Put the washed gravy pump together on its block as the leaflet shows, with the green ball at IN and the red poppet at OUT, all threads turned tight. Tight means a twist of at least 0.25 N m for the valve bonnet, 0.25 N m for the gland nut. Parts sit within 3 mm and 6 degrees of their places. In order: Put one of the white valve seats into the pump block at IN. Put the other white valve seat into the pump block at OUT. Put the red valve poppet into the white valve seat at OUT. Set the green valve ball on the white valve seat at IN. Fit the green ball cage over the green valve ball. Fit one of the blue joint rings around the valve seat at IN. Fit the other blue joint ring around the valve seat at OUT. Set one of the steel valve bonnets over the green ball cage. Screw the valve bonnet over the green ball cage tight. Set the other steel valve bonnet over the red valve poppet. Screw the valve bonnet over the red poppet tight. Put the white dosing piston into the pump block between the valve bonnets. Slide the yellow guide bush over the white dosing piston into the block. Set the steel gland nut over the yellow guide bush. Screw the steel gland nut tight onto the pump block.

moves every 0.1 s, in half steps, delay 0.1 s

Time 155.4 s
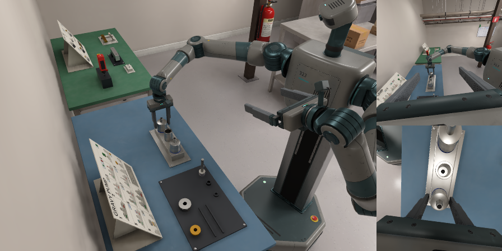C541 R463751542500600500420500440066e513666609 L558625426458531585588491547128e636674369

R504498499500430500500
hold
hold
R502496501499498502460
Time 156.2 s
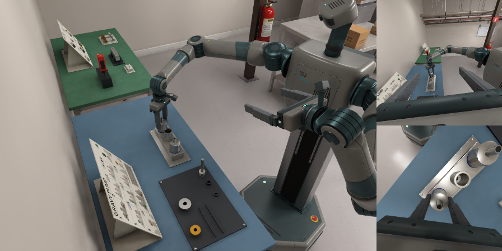C541 R463751542500600500451500413055e513666609 L558625426458531585588491547128e636674369

R504498501500564500490
R504498501500602500500
R504498501500622500500
R504498501500630500500
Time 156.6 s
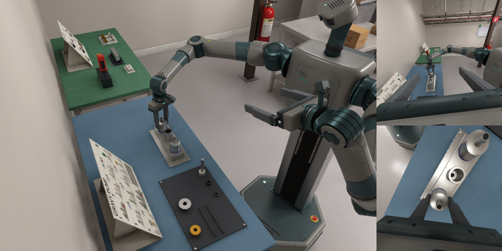C541 R463751542500600500422500438055e513666609 L558625426458531585588491547128e636674369

R504498501500632500500e494500492
R504498501500632500500
R504498501500632500500
R504498501500632500500
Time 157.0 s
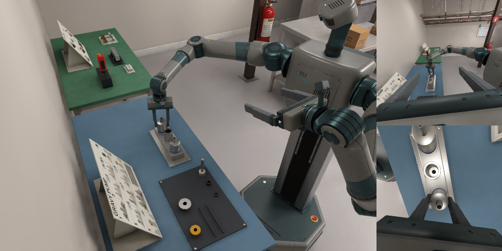C541 R463751542500600500400500510055e513666609 L558625426458531585588491547128e635674369

R504498501500632500500
R504498501500632500500
R504498501500630500500
R504498501498630499500
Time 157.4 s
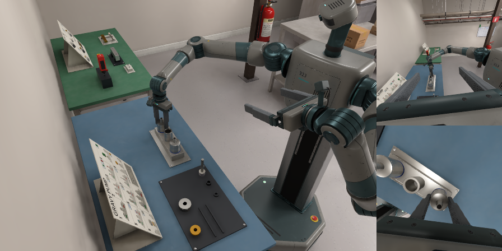C541 R463751542500600500436500577055e513667609 L558625426458531585588491547128e635674369

R504498501498632499500e494498492
R504498501498632499500
R504498501500632500500
R504498501500622500500
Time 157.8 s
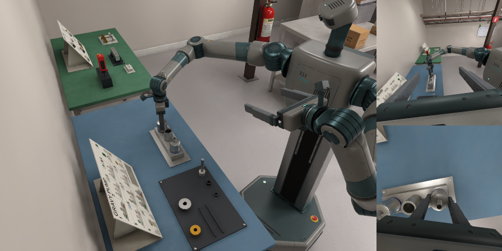C541 R463751542500600500508500600055e513667609 L558625426458531585588491547128e635674369

R504498501500608500500
R504496499500594500500
R504496499500588500500
R504496501500572500500
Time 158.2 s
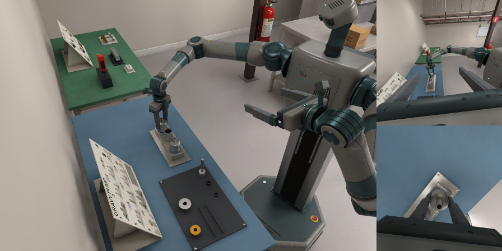C541 R463751542500600500565500576055e513667609 L558625426458531585588491547128e635674369

hold
R504496501500524500500
hold
hold
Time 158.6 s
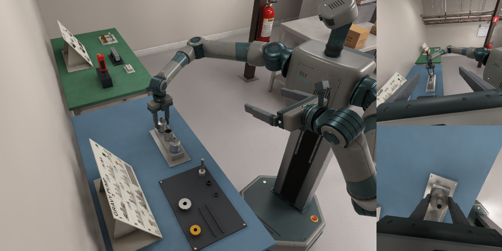C541 R463751542500600500582500557056e513667609 L558625426458531585588491547128e636674369

hold
R502498501500518500500
R502498501500532500500
R502498501500530500500
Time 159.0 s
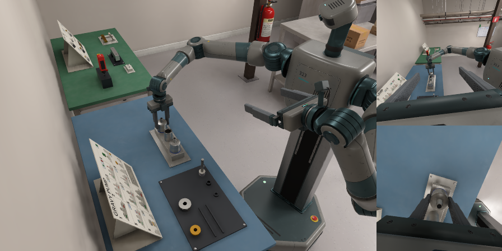C541 R463751542500600500586500550055e513668609 L558625426458531585588491547128e636674369

hold
R504498501
hold
R504498501500504500500
hold
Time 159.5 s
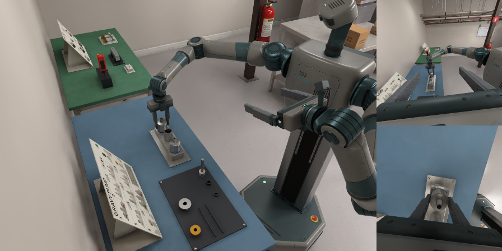C541 R463751542500600500589500545055e514668609 L558625426458531585588491547128e635674369

hold
R504498501500504500512
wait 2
R503496499
R503484499
